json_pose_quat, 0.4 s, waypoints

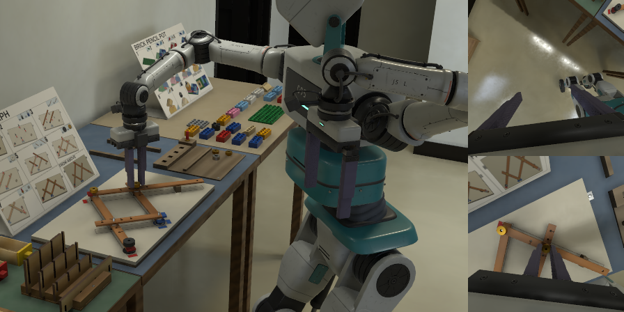R 491 -309 61, 0 0 -100, -97 -25 0, 22. L 281 403 321, 0 0 -100, 0 -100 0, 128. Base. Camera 924 1537 942, -34 -86 -39, -94 35 4
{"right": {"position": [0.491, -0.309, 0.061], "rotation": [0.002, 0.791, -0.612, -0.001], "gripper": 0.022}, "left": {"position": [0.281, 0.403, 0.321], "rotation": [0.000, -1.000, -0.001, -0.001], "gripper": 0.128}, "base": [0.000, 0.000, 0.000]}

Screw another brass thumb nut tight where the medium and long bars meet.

{"right": {"position": [0.492, -0.309, 0.060], "rotation": [0.001, 0.502, -0.865, 0.001], "gripper": 0.032}, "left": {"position": [0.282, 0.403, 0.321]}}
